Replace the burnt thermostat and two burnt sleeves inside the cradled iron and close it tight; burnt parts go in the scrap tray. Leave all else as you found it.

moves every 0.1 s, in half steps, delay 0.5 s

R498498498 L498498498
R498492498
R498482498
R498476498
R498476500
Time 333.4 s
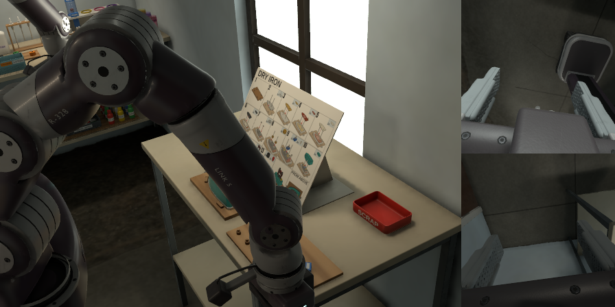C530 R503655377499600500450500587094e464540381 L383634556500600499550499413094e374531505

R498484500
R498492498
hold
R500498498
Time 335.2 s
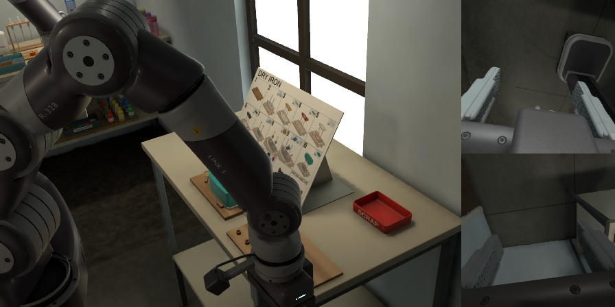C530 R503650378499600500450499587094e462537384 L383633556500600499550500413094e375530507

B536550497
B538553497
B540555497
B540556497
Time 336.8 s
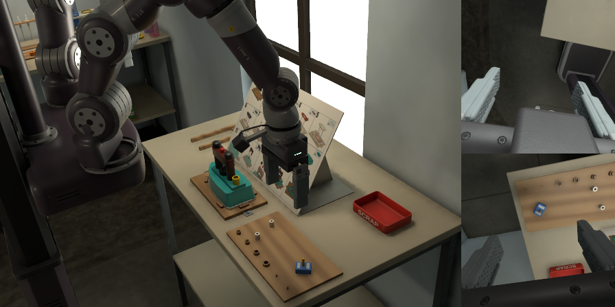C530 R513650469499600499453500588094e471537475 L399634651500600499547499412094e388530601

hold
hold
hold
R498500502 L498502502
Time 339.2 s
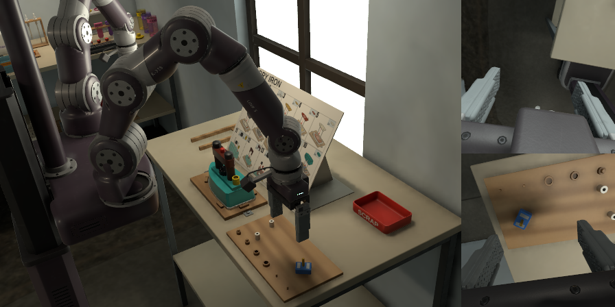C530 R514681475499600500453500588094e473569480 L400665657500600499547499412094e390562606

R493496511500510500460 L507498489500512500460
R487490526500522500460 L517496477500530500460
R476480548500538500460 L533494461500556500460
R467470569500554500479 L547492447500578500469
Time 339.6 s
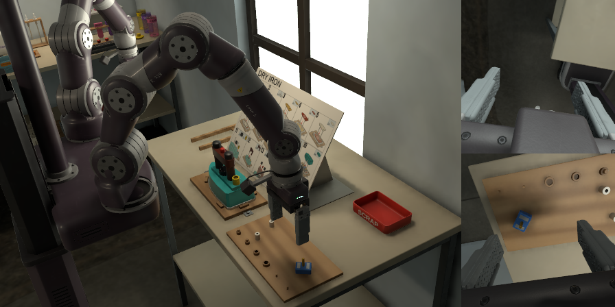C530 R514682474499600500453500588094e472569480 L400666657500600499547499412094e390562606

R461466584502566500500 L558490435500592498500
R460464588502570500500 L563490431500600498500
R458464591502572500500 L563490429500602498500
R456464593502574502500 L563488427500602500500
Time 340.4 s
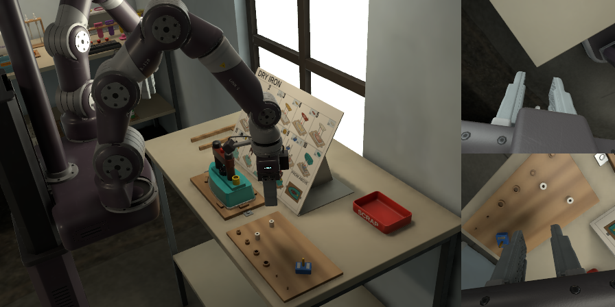C530 R504672499500600499518501598033e460561492 L417663638500600500456500410033e394558593

R457472595504574499500 L565488428498602500500
R458474593504574501500 L563490431500600500500
R461480586504568501500 L557490433498592498500
R466490573502558502500 L551492443498580498500
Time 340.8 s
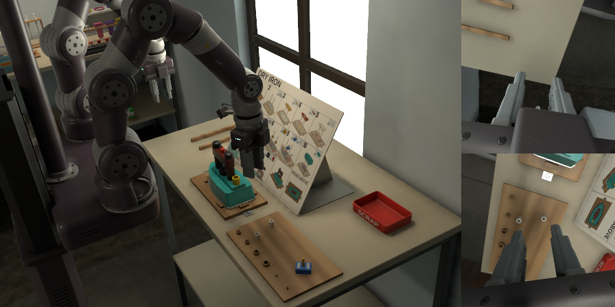C530 R495665519500600499567501574033e451558498 L431661623499600501406500466033e397556585

R477500550502540502500 L537494459498558498500
R486508528502522502500 L523494475498536498500
R491508511502510502500 L510496486498516498500
R496502503
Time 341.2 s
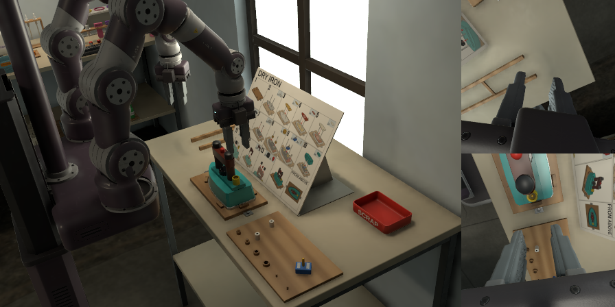C530 R486660538501600500596499529033e446557504 L444659608499600501407499538033e400556581

hold
hold
hold
hold
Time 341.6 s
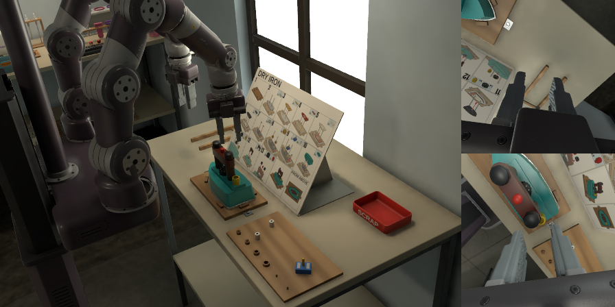C530 R483661546500600500600500509033e446558508 L450658603500600500423500564033e402556579

L498498498
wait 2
R494510501 L498498498
R490526501
R490542501
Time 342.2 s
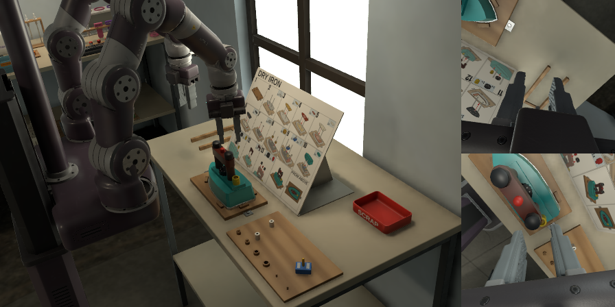C530 R483661546500600500600500509033e447558508 L450658602500600500423500564033e402556579

R490552501498500500500
R492544501
R496528501
R498514498
hold
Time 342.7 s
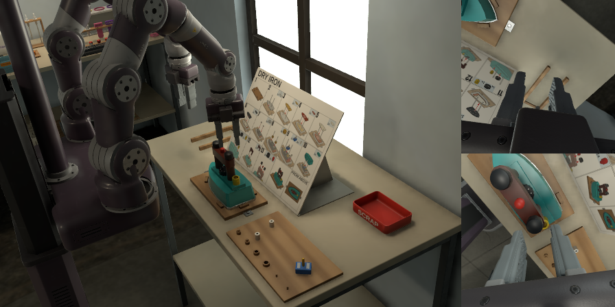C530 R482666547500600500600500509033e448560510 L450658602500600500423500564033e402556579

hold
hold
R498498498500500500467
hold
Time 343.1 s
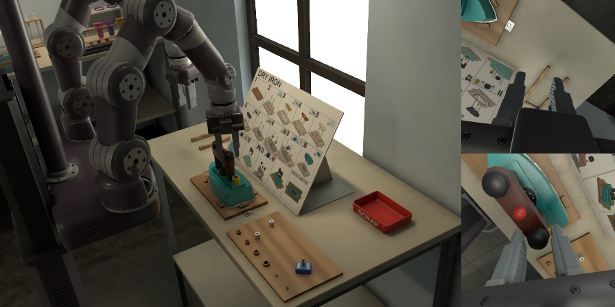C530 R481673547499600499600501509033e451563514 L450658602500600500423500564033e402556579

hold
hold
R498498498500492500500
R498498498502476500500
R498498498502448500500
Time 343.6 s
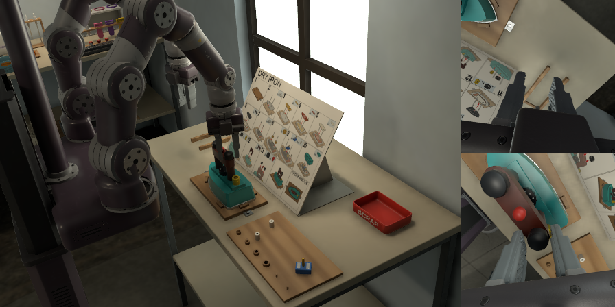C530 R481673547499600499600501509024e451563514 L450658602500600500423500564033e402556579

R498498498500414500500
R498498498500394498500
R498498498500386498500
R500498498500386498500
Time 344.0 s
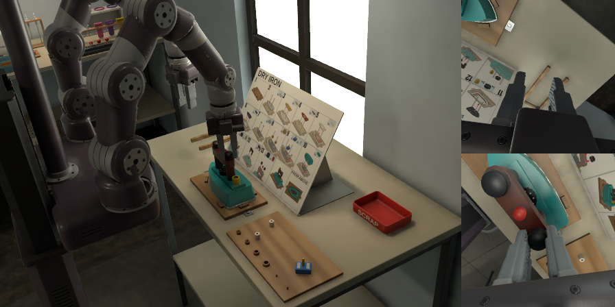C530 R481673547499600499599501513023e451562514 L450658602500600500423500564033e402556579

R500498498500386498500
R500498498500388498500
R498498498500386500500
R498498498500386500500
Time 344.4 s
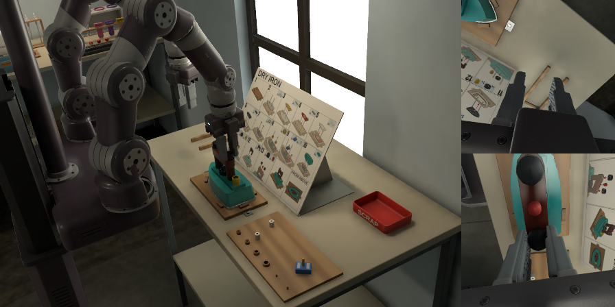C530 R481673547499600500571501570023e451563514 L450658602500600500423500564033e402556579

R498498498500386500500
R498498498500388500500
R498498498500388500500
R498498498500386500500
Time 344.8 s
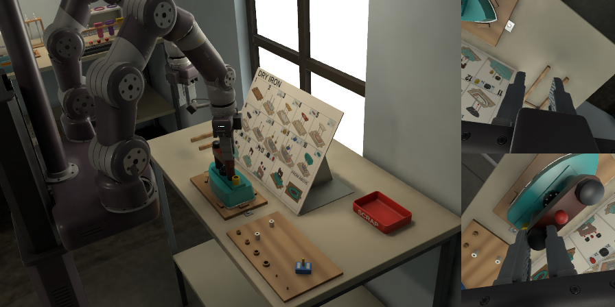C530 R481673547500600499494501600023e451563514 L450658602500600500423500564033e402556579

R498498498500386500500
R498498498500386500500
R498498498500386500500
R498498498500388500500
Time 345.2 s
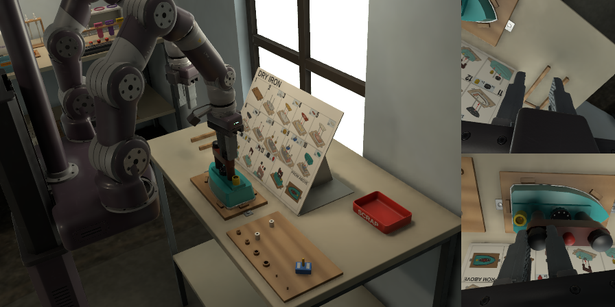C530 R481673547500600499421500562023e451563513 L450658602500600500423500564033e402556579

R498498498500388500500
R498498498500386500500
R498498498500386500500
R498498498500386500500
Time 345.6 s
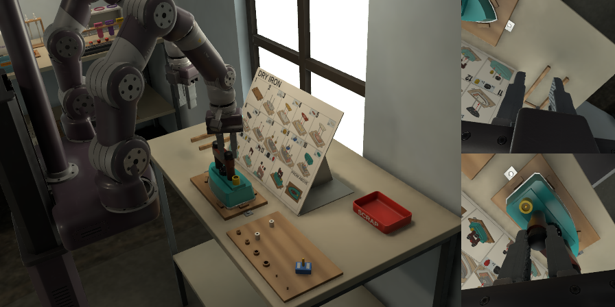C530 R481673547500600499402499481023e451563513 L450658602500600500423500564033e402556579

R498498498500386500500
R498498498500386500500
R498498498500386500500
R498498498502412500500
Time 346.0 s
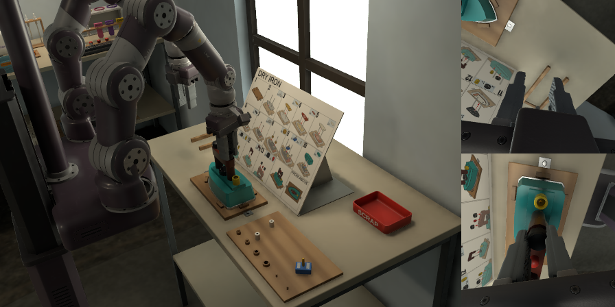C530 R481673547500600499449499414023e451563513 L450658602500600500423500564033e402556579

R498498498502458500500
hold
hold
R498498498500514500510
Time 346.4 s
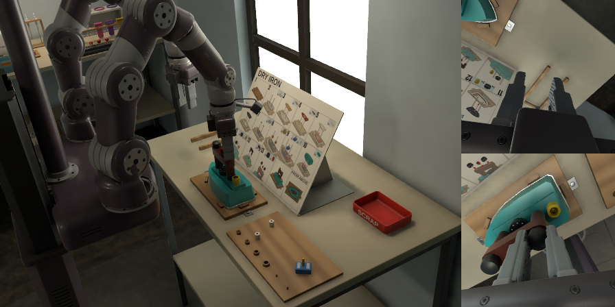C530 R481673547500600499531499405023e451563513 L450658602500600500423500564033e402556579

R498498498500532500500
R498498498502568500500
R500498498502602500500
R500498498500618500500
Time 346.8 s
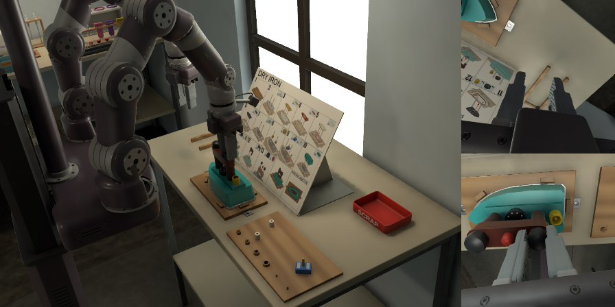C530 R481673547500600499557500418023e451563513 L450658602500600500423500564033e402556579

R498498498500620500500
R498500498500620500500
R498500498500620500500
R500498498500620500500
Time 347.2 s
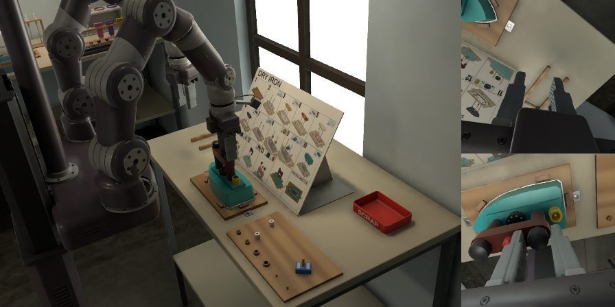C530 R481673547500600500523500403033e450563513 L450658602500600500423500564033e402556579

R500498500500620500500
R498498500500618500500
R498498498500618500500
R498498498502620500500
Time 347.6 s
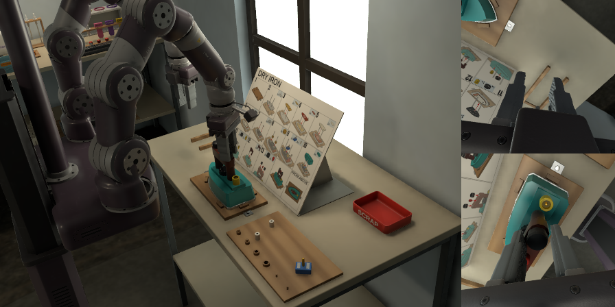C530 R481673546500600500439500421033e450563513 L450658602500600500423500564033e402556579

R498498498502620500500
R498498498500620502500
R500500498500620502500
R500500498500620500500
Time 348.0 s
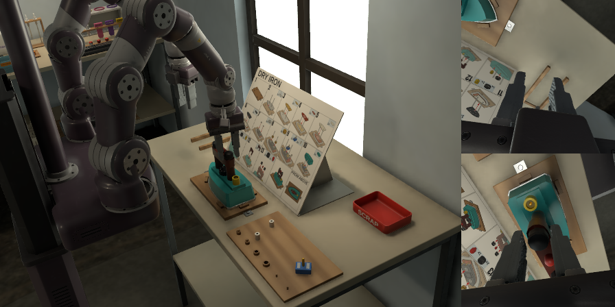C530 R481673547500600499400500498033e450563513 L450658602500600500423500564033e402556579

R498498498500620500500
R498498500500620500500
R498498500500620500500
R498498498502620500500
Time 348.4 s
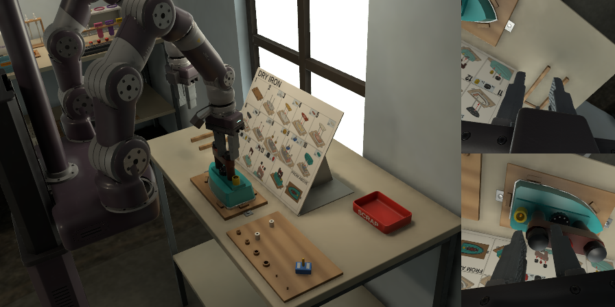C530 R481673547499600499436500577033e451563513 L450658602500600500423500564033e402556579

R498498498502618500500
R500498498500620500500
R500498498500620500500
R498500498500620500500
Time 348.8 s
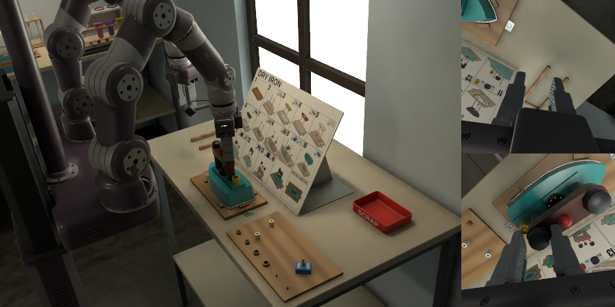C530 R481673547500600499520501598033e451563513 L450658602500600500423500564033e402556579

R498500498500612500500
R498498498500570500500
R498498498500524500500
hold
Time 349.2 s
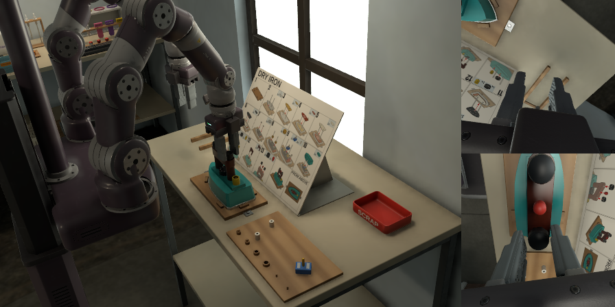C530 R481673547500600500589501545033e450563513 L450658602500600500423500564033e402556579

hold
R500498500500500500467
hold
hold
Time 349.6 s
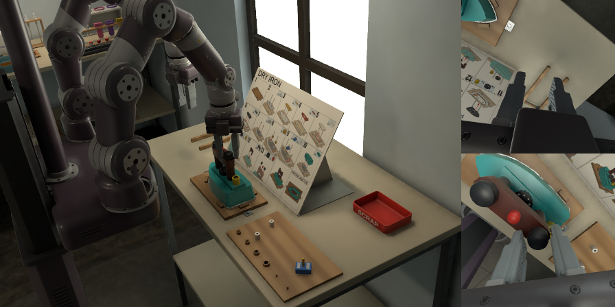C530 R481673546499600499598500483033e450563513 L450658602500600500423500564033e402556579

hold
R498498498500474498500
R500498500500430498500
R500498500500398500500
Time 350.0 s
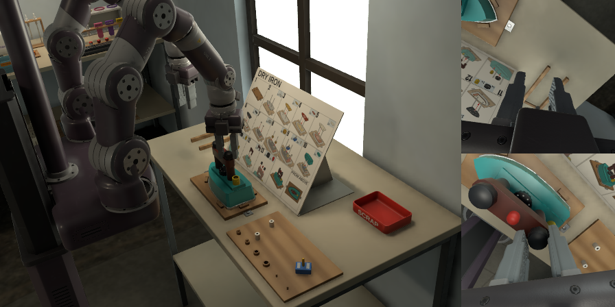C530 R481673547499600499598501482023e451563513 L450658602500600500423500564033e402556579

R498498500502388500500 L498498498
R498498500502388500500
R498498500502388500500
R498498498500388500500
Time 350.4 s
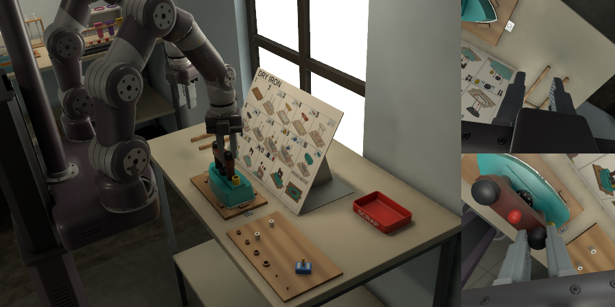C530 R481673547499600499600501506023e450563513 L450658602500600500423500564033e402556579

R498498498500386500500
R498498498502386500500
R498498498502386500500
R498498498500388500500
